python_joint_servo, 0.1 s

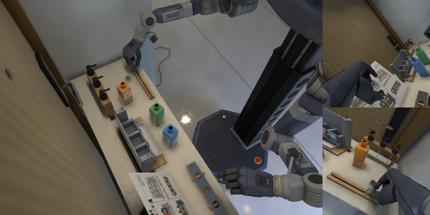R joints 99 51 -89 88 71 -55 -14, 439 -421 68, 1 21 -98, 100 0 1, 0, tips 15 39 124, 17 51 125, 6 43 64, -10 41 57, -21 41 52. L joints 20 18 29 112 67 -104 -54, 438 263 255, 44 -37 -82, -63 53 -57, 26, tips 15 -19 124, 15 -75 125, 6 -43 74, -10 -41 66, -21 -39 60. Torso joints 629. Base. Camera 707 345 1058, -23 -44 -87, -87 49 -1
right.servo_j([1.723, 0.882, -1.553, 1.531, 1.236, -0.962, -0.241])
right.gripper.move(0.000)
right.move_thumb(0.015, 0.039, 0.124)
right.move_index(0.017, 0.051, 0.125)
right.move_middle(0.006, 0.043, 0.064)
right.move_ring(-0.010, 0.041, 0.057)
right.move_little(-0.021, 0.041, 0.052)
left.servo_j([0.349, 0.319, 0.501, 1.961, 1.172, -1.817, -0.946])
left.gripper.move(0.026)
left.move_thumb(0.015, -0.019, 0.124)
left.move_index(0.015, -0.075, 0.125)
left.move_middle(0.006, -0.043, 0.074)
left.move_ring(-0.010, -0.041, 0.066)
left.move_little(-0.021, -0.039, 0.060)
torso.move(0.629)
base.move(0.000, 0.000, 0.000)

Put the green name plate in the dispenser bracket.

right.servo_j([1.672, 0.887, -1.558, 1.626, 1.147, -0.980, -0.075])
right.move_thumb(0.017, 0.058, 0.115)
right.move_index(0.020, 0.031, 0.116)
right.move_middle(0.006, 0.045, 0.063)
right.move_ring(-0.011, 0.042, 0.056)
right.move_little(-0.021, 0.041, 0.051)
left.servo_j([0.349, 0.320, 0.500, 1.960, 1.171, -1.817, -0.946])
left.move_thumb(0.015, -0.018, 0.124)
left.move_index(0.014, -0.076, 0.125)
left.move_middle(0.006, -0.043, 0.075)
